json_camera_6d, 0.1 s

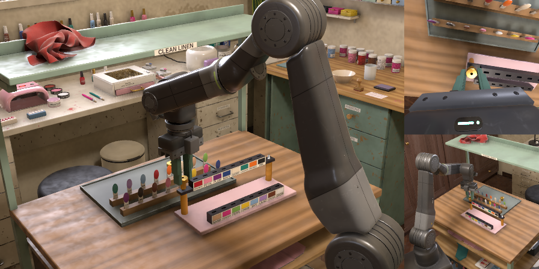R -47 104 1257, 3 92 40, 65 -32 69, 26. Base. Camera 706, -3 -92 -39
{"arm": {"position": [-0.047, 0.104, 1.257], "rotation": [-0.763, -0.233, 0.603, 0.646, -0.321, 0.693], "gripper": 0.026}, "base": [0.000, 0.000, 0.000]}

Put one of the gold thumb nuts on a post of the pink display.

{"arm": {"position": [-0.048, 0.104, 1.256], "rotation": [-0.450, -0.340, 0.826, 0.893, -0.194, 0.407], "gripper": 0.016}, "base": [0.000, 0.000, 0.000]}
